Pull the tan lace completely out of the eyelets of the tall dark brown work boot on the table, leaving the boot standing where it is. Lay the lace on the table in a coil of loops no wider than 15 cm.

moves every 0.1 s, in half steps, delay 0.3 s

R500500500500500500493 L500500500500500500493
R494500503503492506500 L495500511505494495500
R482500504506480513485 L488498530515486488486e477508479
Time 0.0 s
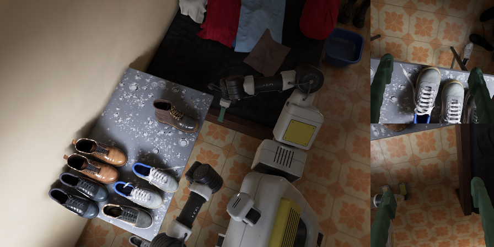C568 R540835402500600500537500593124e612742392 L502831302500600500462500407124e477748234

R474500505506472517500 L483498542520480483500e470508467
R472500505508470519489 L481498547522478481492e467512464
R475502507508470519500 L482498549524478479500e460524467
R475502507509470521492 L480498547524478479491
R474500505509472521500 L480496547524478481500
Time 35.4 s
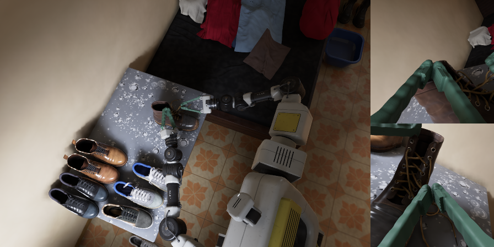C568 R481859419401514502495453588000e622809417 L461838407483495598569570515000e473840254

R495514474480522482500
R493514475480522482500
R493512477480520484500
R496508484487512492500
R500502496496504497500
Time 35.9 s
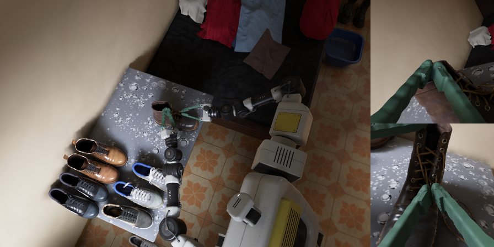C568 R482862411405527516506468594000e622807417 L461838407483495598569570515000e473840254

R500502500
hold
R498502500500500500513
hold
hold
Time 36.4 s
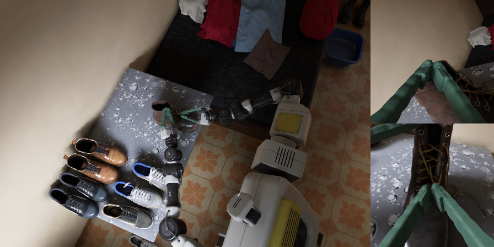C568 R481863408408534521512474596000e622811417 L461838407483495598569570515000e473840254

hold
hold
hold
hold
hold
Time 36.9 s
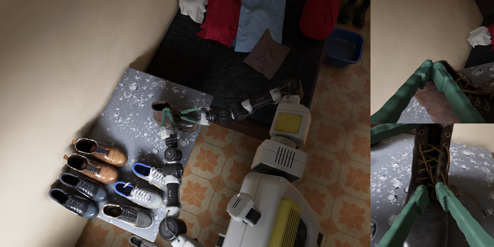C568 R481863408408534521512474596013e622811417 L461838407483495598569570515000e473840254

R510492497
R517480494500500500496
R509468495
R496464497
R494478501
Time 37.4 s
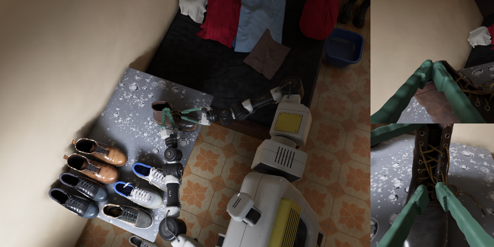C568 R483862408408533521512474596013e622809417 L461838407483495598569570515000e473840254

hold
R498500502
hold
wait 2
R490506499503496490500
R484508500504494481500
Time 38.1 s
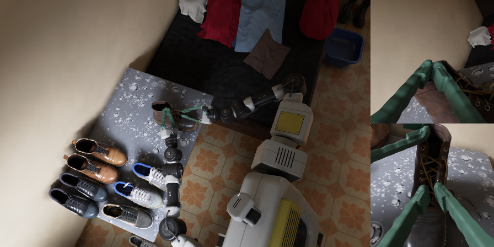C568 R483856407408533521512474596008e622801416 L461838407483495598569570515000e473840254

R483510506504494479500
R487510508506494479500
R489508507506494479500e470590502
R487510506503494477500
R484512504503494477500
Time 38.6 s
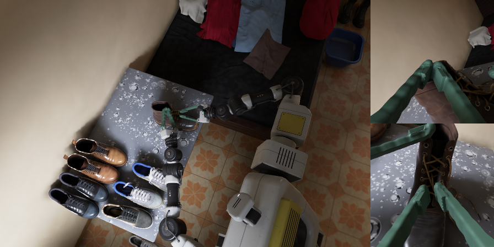C568 R480857407412544518505470595008e621809417 L461838407483495598569570515000e473840254

R484514504504494481500
R486512504503496488500
R488510503
R488510503
R490510503
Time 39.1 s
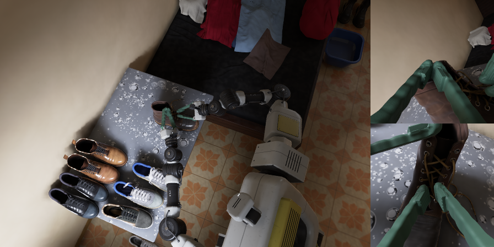C568 R476859408419557515494467594008e610829418 L461838407483495598569570515000e473840254

R494506503
hold
hold
R498502502500500500492
hold
hold
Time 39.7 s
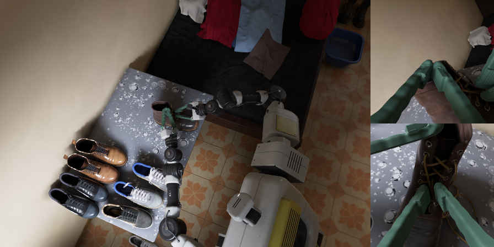C568 R474861409420558515493467594008e605832418 L461838407483495598569570515000e473840254

hold
hold
hold
R506498501
R512494503
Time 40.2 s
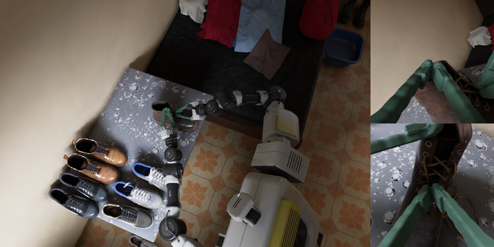C568 R474861409420558515493467594000e605832417 L461838407483495598569570515000e473840254

R516490502
R514492502
R508496501
R502498502
hold
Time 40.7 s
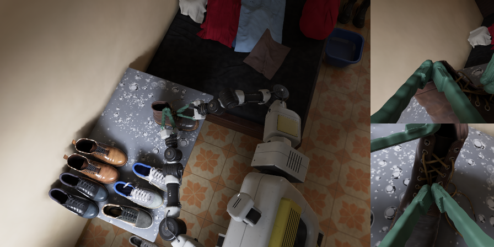C568 R477859409420558515493467594000e608830418 L461838407483495598569570515000e473840254

hold
R503506506505498507510e532470498
R507506507512494513507
R511504509514492516509
R509502509514492516500
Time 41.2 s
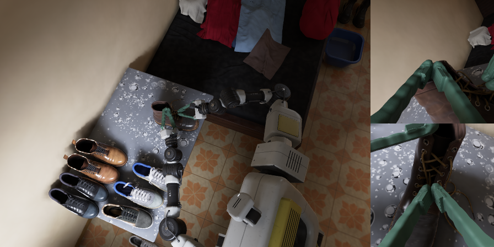C568 R477859409420558515493466594000e609828418 L461838407483495598569570515000e473840254

R509504507514492516500
R507504507514492516500e513434494
R501506508512494515500
R493506511507498511500
R487510508503498506500
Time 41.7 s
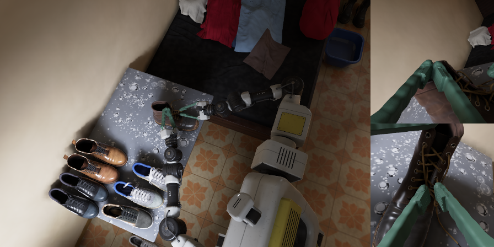C568 R481860411412544516493453588008e621808417 L461838407483495598569570515000e473840254

R482508504
R482506502
R484506502
hold
hold
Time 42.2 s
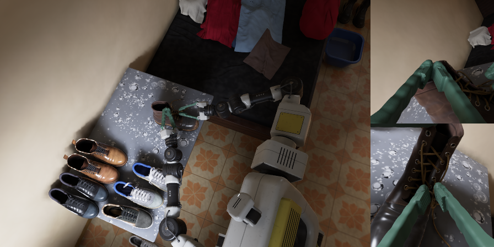C568 R478861413409537516494449586008e622809417 L461838407483495598569570515000e473840254

hold
R498502502500500500492
hold
hold
R500502500
hold
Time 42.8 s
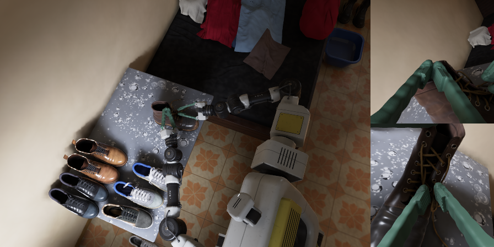C568 R477862413409537516494449586007e621814417 L461838407483495598569570515000e473840254

hold
hold
hold
R505494509
R512486517
R512488519504492503500
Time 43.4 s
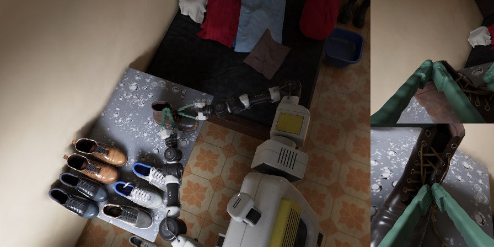C568 R477862413409537516494449586000e621814417 L461838407483495598569570515000e473840254

R506492517509480507500
R502494516511474509500
R499496512511470509500
R497496510511470511500
R497498512511470511500
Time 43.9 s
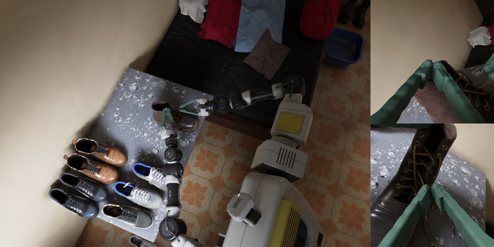C568 R479859417406534509488445582000e622804416 L461838407483495598569570515000e473840254

R499500512511470509500
R500498514511468509500
R500498514511470511500
R500498516511470511500
R498498514511470511500
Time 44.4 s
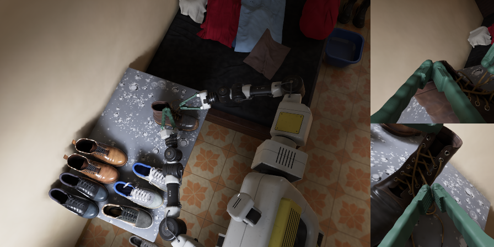C568 R479858420405525485471435570000e622806417 L461838407483495598569570515000e473840254

R496498517511472509500
R490500519507480505500
R485500526504490503500
R481502528
R479504529
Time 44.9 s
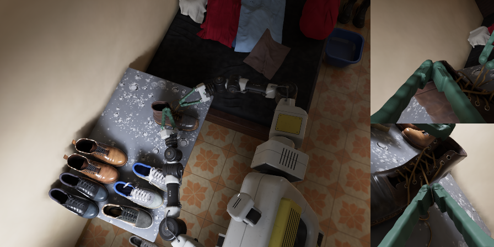C568 R479857423410519461461425553000e619822417 L461838407483495598569570515000e473840254

R484504520
hold
R501500506500502498500
hold
R500504504
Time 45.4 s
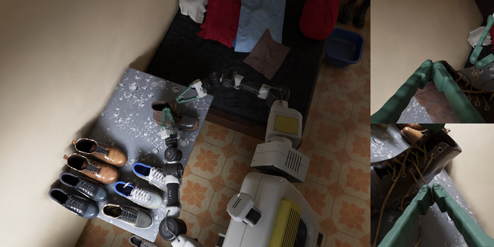C568 R474857428411518458461424551001e610830417 L461838407483495598569570515000e473840254

R498516500
R496528498
R495536495
R495534495
R498522496
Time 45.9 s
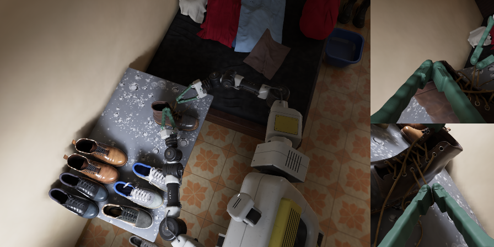C568 R474859428411519459460424551000e610830417 L461838407483495598569570515000e473840254

hold
hold
hold
R500504504500500498512
hold
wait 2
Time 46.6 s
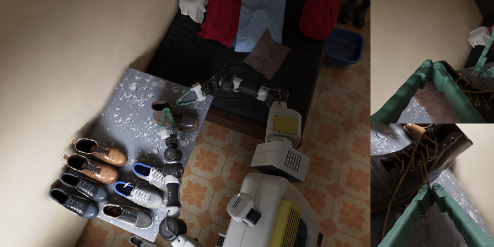C568 R474864426411519459461424551000e610833417 L461838407483495598569570515000e473840254

hold
hold
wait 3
R511490507
R521478509502498500500
R526468499510492499500
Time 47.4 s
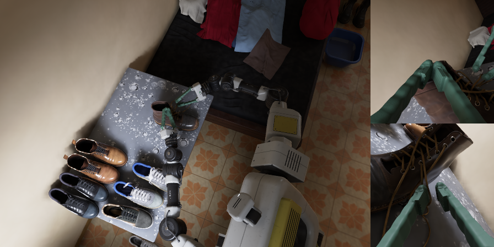C568 R474864427411519459460424552012e609832417 L461838407483495598569570515000e473840254

R523464487516486498503
R517464474518484498500
R509472461514486498496
R500486454508490499500
R495494458
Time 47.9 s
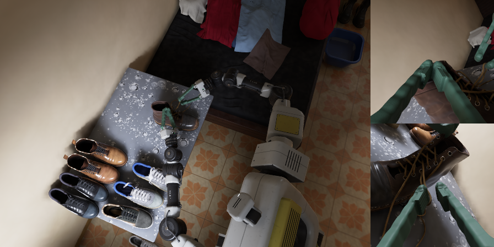C568 R479857426414523455456421543012e613826418 L461838407483495598569570515000e473840254

R497500472
hold
hold
hold
hold
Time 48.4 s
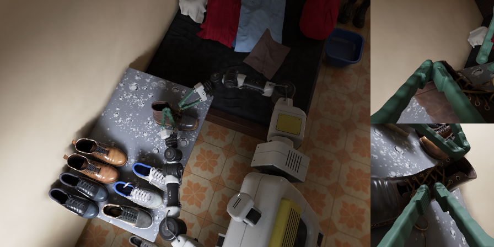C568 R480853416417526451454419536007e615821418 L461838407483495598569570515000e473840254

hold
hold
hold
hold
hold
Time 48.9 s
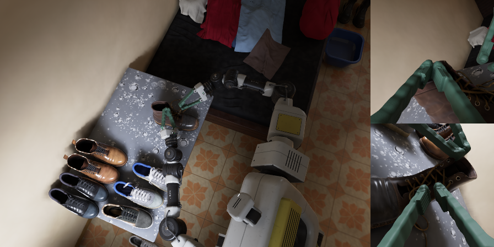C568 R480853416417526451454419536007e615821418 L461838407483495598569570515000e473840254

R496506498492512497500
R496508497485524492500
R497508494481528490500
R497506492479528491500
R497508492479528491500
R497508494481528492500
R497508494481528492500
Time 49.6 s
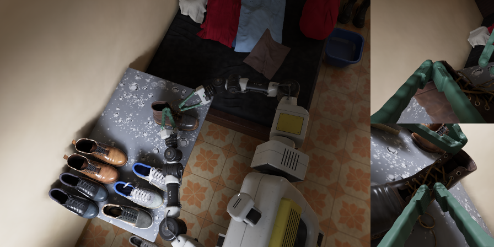C568 R479855415411526462456427552007e619816417 L461838407483495598569570515000e473840254

R497510494479528491500
R497510494479528491500
R497510494481528490500
R497508494481526490500
R499508494481526490500
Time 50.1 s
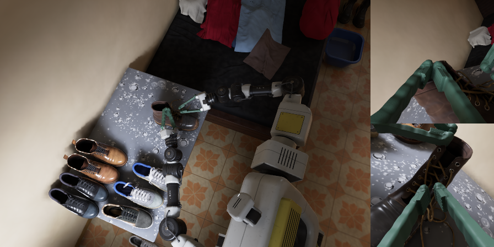C568 R479857413406529481467442575007e622806417 L461838407483495598569570515000e473840254

R499508494481528490500
R497510492481528490500
R497510492481528490500
R499512494481526490500
R497510494481526490500
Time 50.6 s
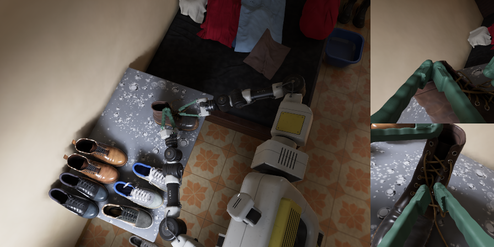C568 R479859411406535500485460590007e623804416 L461838407483495598569570515000e473840254

R496510497483524492500
R490512499489514495500
R486512502
R484512504500500498500
R486510502
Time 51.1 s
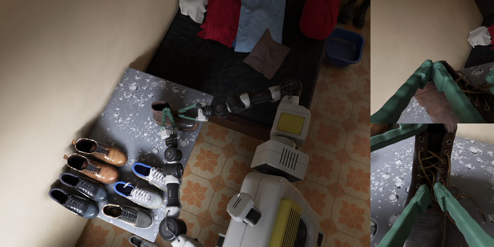C568 R478861409411543514504476597007e621812417 L461838407483495598569570515000e473840254

R490506503
R496504502
hold
hold
R498502500500500500493
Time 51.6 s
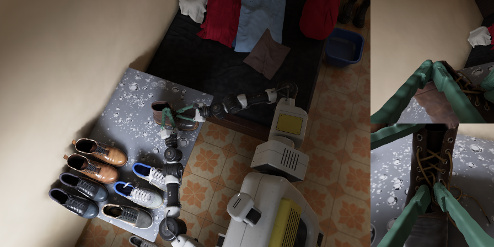C568 R475863410411544515505477597007e618821417 L461838407483495598569570515000e473840254

hold
hold
hold
hold
hold
hold
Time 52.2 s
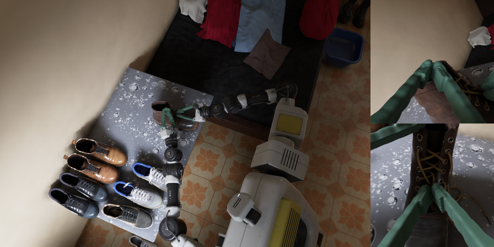C568 R475863409411544515505477597001e618821417 L461838407483495598569570515000e473840254

hold
R509496505
R517492508
R519490510
R515492508
R509494505
hold
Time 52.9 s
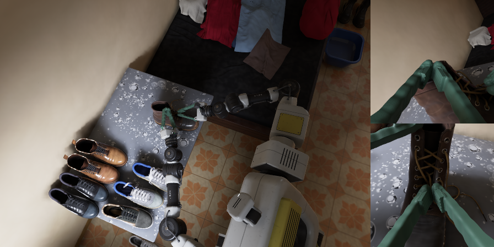C568 R477862410412544515505477597001e620816417 L461838407483495598569570515000e473840254

hold
hold
R505496524
R508490545
R509486559
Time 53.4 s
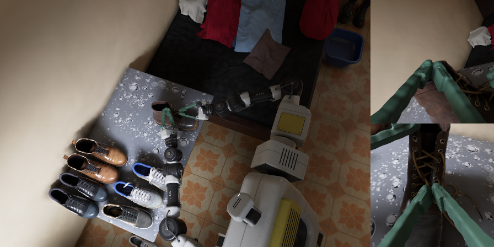C568 R479860411411544515505477597001e621810417 L461838407483495598569570515000e473840254

R509488561502500500500e509466495
R506490552508492503500e507474495
R501492540515484506500
R500494534519478510500
R498498532522476511500
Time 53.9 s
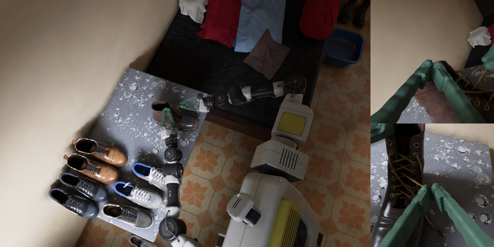C568 R481857423411544514503476597001e623803416 L462838407483495598569570515000e473841254

R498498532524476511500
R496498531524474511500
R496496531524474511500
R496498531524474511500
R495498529524474511500
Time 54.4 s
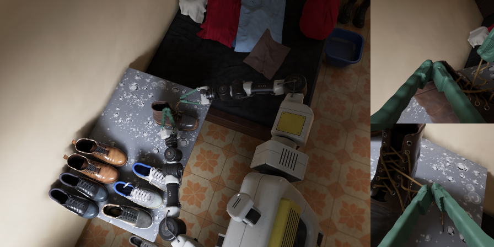C568 R480856430406534501486458590001e624802416 L462838407483495598569570515000e473841254

R495498529524476511500
R496498531524476511500
R495498529522476511500
R496500519513486508500
hold
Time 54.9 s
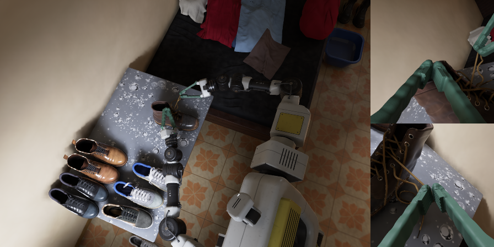C568 R479855437405526484471438573001e621811417 L462838407483495598569570515000e473841254

hold
hold
hold
hold
hold
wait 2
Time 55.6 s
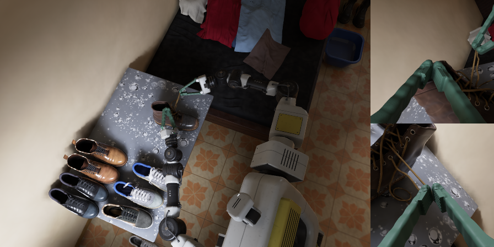C568 R479855440405523478468431565001e619819417 L461838407483495598569570515000e473841254

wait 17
R501500508
R500504514
R489516511
R479532507
R474540501
R471542497
R471540497
R474534499
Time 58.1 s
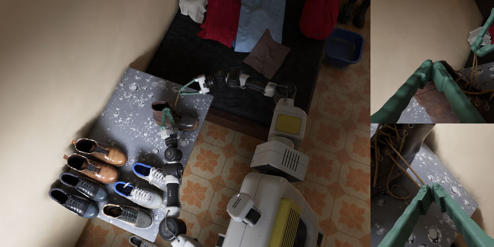C568 R477858442405523478468431565001e616823417 L461838407483495598569570515000e473841254

R484522500500500498500
hold
hold
R500500502500500500500
hold
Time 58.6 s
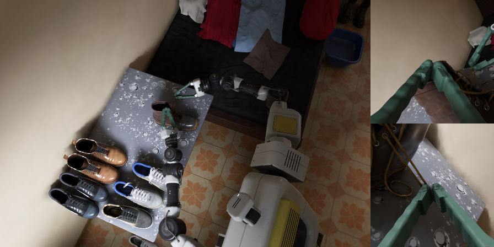C568 R471867441405523478468431565001e610833417 L461838407483495598569570515000e473841254

hold
R498502502500500500512
hold
hold
hold
hold
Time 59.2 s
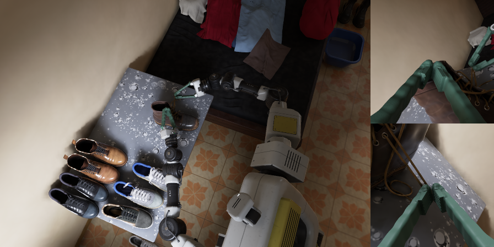C568 R471867441405523478468431565004e609833417 L461838407483495598569570515000e473841254

hold
R500502500
hold
hold
R510488503
